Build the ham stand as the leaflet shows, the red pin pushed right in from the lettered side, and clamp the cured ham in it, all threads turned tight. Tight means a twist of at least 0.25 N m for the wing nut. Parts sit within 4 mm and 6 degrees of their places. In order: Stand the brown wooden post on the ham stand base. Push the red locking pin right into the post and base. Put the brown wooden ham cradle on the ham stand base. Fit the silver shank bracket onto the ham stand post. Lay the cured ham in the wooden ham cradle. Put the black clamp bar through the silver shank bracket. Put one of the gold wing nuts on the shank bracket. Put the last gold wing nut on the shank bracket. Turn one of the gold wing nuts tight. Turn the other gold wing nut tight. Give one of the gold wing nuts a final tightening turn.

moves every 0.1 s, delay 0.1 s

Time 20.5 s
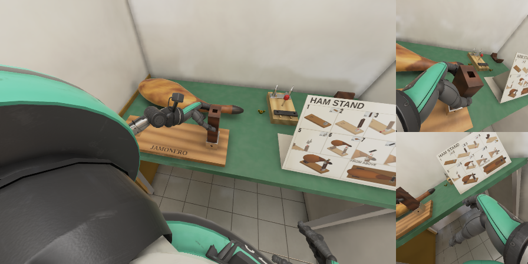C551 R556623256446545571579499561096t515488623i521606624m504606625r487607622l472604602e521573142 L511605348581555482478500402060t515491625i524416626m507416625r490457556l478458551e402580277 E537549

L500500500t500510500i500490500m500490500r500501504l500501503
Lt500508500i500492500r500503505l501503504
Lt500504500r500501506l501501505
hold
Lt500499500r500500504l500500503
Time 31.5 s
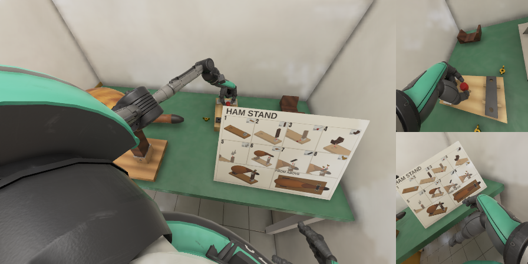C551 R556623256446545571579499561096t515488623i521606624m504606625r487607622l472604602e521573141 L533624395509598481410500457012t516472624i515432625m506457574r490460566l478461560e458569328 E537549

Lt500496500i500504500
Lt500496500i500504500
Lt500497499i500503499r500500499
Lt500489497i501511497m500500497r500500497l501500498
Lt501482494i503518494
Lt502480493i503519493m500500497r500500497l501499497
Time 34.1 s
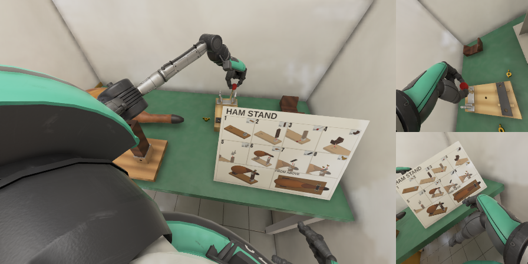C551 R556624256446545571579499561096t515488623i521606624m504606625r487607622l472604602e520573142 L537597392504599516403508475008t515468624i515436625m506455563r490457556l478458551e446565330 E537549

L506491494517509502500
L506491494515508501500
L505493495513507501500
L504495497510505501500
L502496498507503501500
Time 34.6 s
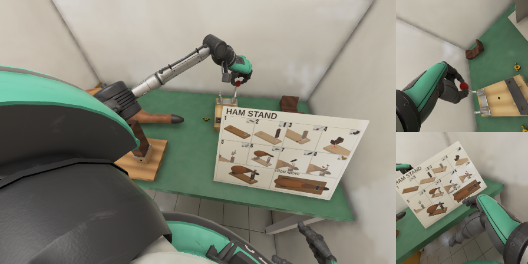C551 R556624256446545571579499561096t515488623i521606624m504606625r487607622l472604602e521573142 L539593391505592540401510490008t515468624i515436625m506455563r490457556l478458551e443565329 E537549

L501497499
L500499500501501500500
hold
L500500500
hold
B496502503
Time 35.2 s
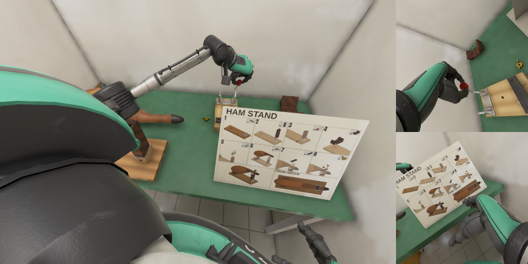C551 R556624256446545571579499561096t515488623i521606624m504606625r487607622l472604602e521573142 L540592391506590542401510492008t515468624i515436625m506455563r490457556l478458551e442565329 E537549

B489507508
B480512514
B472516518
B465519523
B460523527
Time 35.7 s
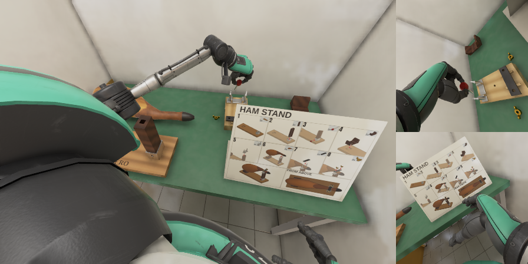C551 R556624256446545571579499561096t515488623i521606624m504606625r487607622l472604602e520573141 L540592391506590542401510492008t515468624i515436625m506455563r490457556l478458551e442565328 E537549

B456525530
B453526532
B452526533
B453526532
B456525530
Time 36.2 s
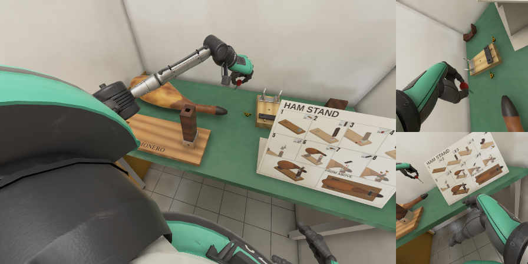C551 R556624256446545571579499561096t515488623i521606624m504606625r487607622l472604602e521573142 L540592391506590542401510492008t515468624i515436625m506455563r490457556l478458551e443565329 E537549

B460523527
B465520523
B472516519
B480512514
B489507508
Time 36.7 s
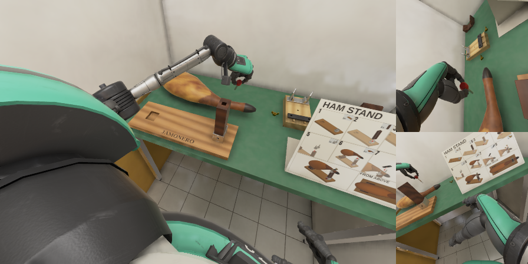C551 R557623256446545571579498561096t515488623i521606624m504606625r487607622l472604602e522573142 L540592391506590542401510492008t515468624i515436625m506455563r490457556l478458551e443565329 E537549

hold
hold
hold
hold
hold
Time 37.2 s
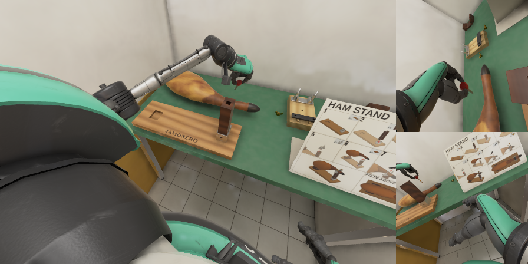C551 R556624256446545571579499561096t515488623i521606624m504606625r487607622l472604602e520573141 L540592391506590542401510492008t515468624i515436625m506455563r490457556l478458551e442565328 E537549

hold
hold
hold
L504500492501501500500
L508500483503503500500
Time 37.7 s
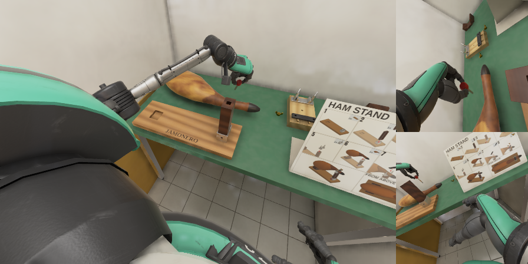C551 R556624256446545571579499561096t515488623i521606624m504606625r487607622l472604602e520573141 L540592390506590543401510493008t515468624i515436625m506455563r490457556l478458551e442565328 E537549

L513501469506506500500
L517501459508507500500
L518503451510508500500
L516505447511509500500
L509510444513509500500
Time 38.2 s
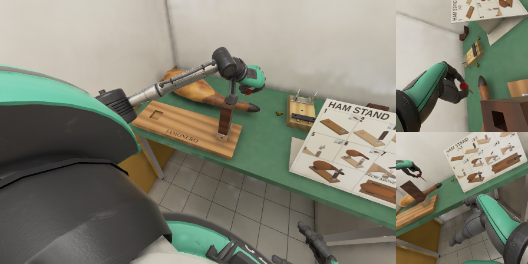C551 R556624256446545571579499561096t515488623i521606624m504606625r487607622l472604602e520573142 L548593369512583555401510507008t515468624i515436625m506455563r490457556l478458551e439569325 E537549

L501513444514508499500
L492519446515508499500
L484522450516508500500
L477527454517508500500
L472529459517507500500
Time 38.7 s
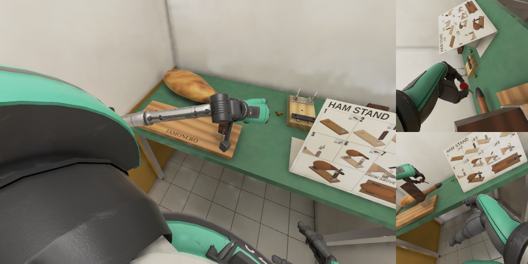C551 R556624256446545571579499561096t515488623i521606624m504606625r487607622l472604602e521573142 L543602343522565573403507523008t515468624i515436625m506455563r490457556l478458551e426575315 E537549

L468532463517506501500
L466533467517506502500
L464534470516506502500
L463533471516505502500
L462533473515505502500
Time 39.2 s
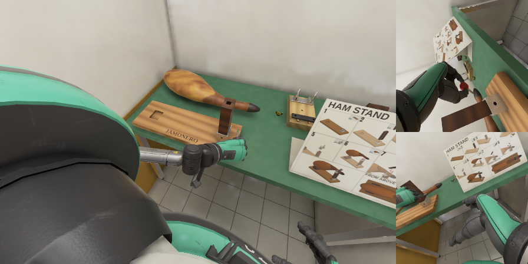C551 R556624256446545571579499561096t515488623i521606624m504606625r487607622l472604602e521573142 L526618327529542586406496534008t515468624i515436625m506455563r490457556l478458551e408575300 E537549

L462533474515505502500e477491475
L463533478515505503500
L466531484514504503500
L480523500510503502500
L495513515506502501500
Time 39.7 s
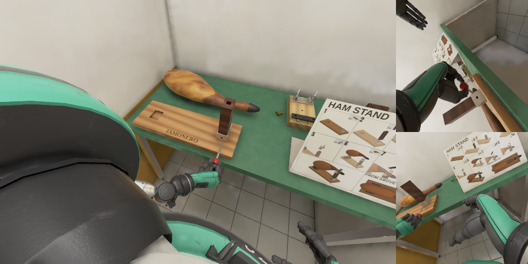C551 R556624256446545571579499561096t515488623i521606624m504606625r487607622l472604602e521573142 L509633318535523591409484539008t515468624i515436625m506455563r490457556l478458551e400571291 E537549

L505505521503501501500
L506501517
L504499510
hold
hold
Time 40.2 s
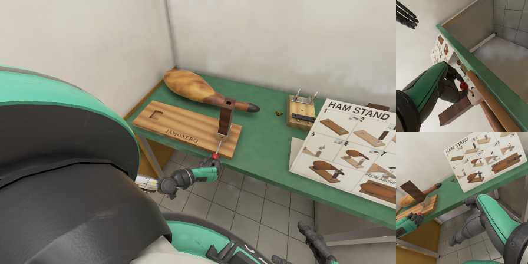C551 R556624256446545571579499561096t515488623i521606624m504606625r487607622l472604602e520573142 L511634325536521591410483540008t515468624i515436625m506455563r490457556l478458551e401572293 E537549

hold
L500500502501501499500
L499500504502501499500
L499500505503501499500
L499500505503501498500
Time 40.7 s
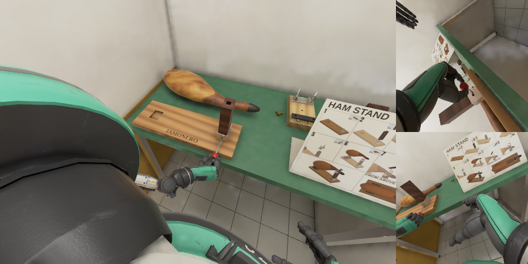C551 R556624256446545571579499561096t515488623i521606624m504606625r487607622l472604602e521573142 L511634326537518591410482540008t515468624i515436625m506455563r490457556l478458551e401572293 E537549

hold
hold
hold
L500499501
L500499503
L501499504
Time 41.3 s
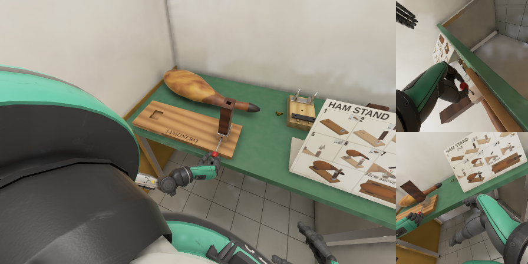C551 R556624256446545571579499561096t515488623i521606624m504606625r487607622l472604602e521573142 L511634327538517591410483540008t515468624i515436625m506455563r490457556l478458551e402572294 E537549

L501500504
L502500503
L502500502
L501499502
L501499503
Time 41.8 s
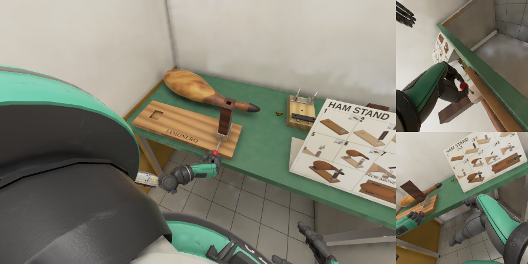C551 R556624256446545571579499561096t515488623i521606624m504606625r487607622l472604602e521573142 L511634329538517591410483540008t515468624i515436625m506455563r490457556l478458551e402572294 E537549

hold
hold
L500500500
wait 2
L500500501
L501500503t503479493i503519494
L502500505
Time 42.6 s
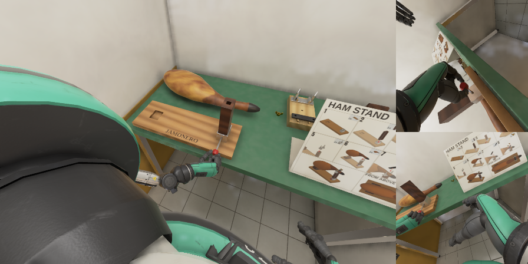C551 R556624256446545571579499561096t515488623i521606624m504606625r487607622l472604602e521573142 L512634330538517591410483540008t515468624i515436625m506455563r490457556l478458551e402572294 E537549

L503500505
L503500505
L502500505501500501500
L502500505
L502500505
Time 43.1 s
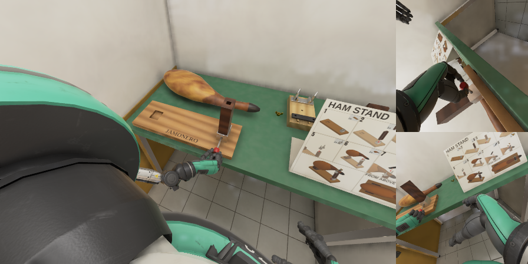C551 R556624256446545571579499561096t515488623i521606624m504606625r487607622l472604602e521573142 L513635332538516591410482540008t516467624i515435625m506455563r490457556l478458551e403573295 E537549

L503500505
L503499505
L502499506
L502500506
L502500505
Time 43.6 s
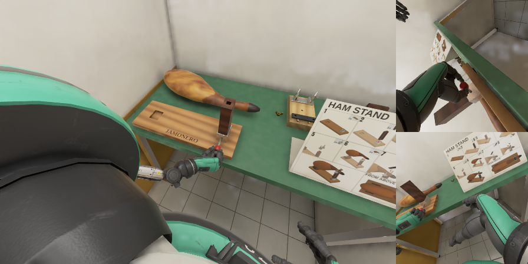C551 R556624256446545571579499561096t515488623i521606624m504606625r487607622l472604602e521573142 L514634335538516591410482540008t516467624i515435625m506455563r490457556l478458551e404574295 E537549

L502500505t501481493i503521493
L502500505
L503499505
L503499505
L502499506
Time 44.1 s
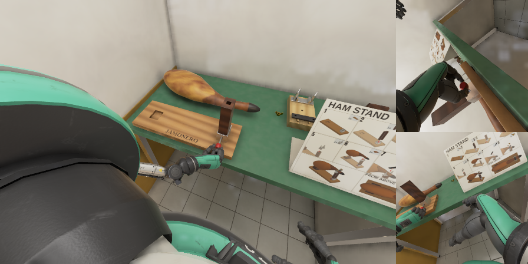C551 R556624256446545571579499561096t515488623i521606624m504606625r487607622l472604602e521573142 L515634338538516591410482540008t516468624i515435625m506455563r490457556l478458551e405575296 E537549

L502500506
L502500505
L502500505
L502499505
L502499505
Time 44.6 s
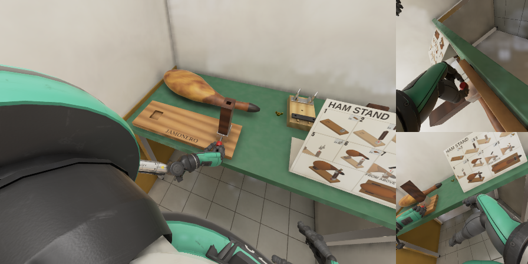C551 R556624256446545571579499561096t515488623i521606624m504606625r487607622l472604602e521573142 L516635341538516591410482540008t516468624i515435625m506455563r490457556l478458551e406575296 E537549

L503499505
L503500505
L502500505
L502500505
L502500506
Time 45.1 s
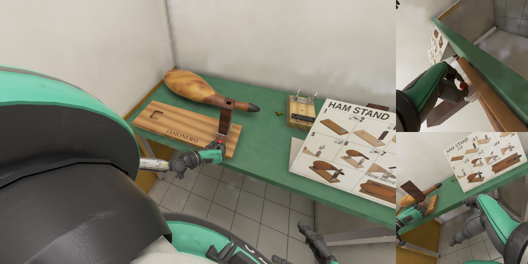C551 R556624256446545571579499561096t515488623i521606624m504606625r487607622l472604602e521573142 L518634343538516591410482540008t516468624i515435625m506455563r490457556l478458551e407576297 E537549

L502500506
L502499505
L502499505
L502500505
L502500504
